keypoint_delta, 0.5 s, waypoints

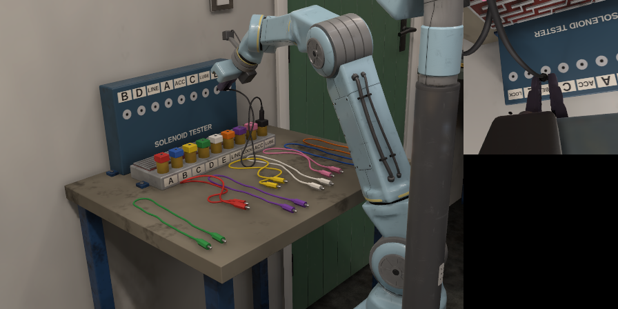R -31 322 1402, -50 71 49, -70 0 -71, 11. Camera 504, -2 34 94, 100 5 0

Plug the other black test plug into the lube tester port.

R482525515492498494507498510
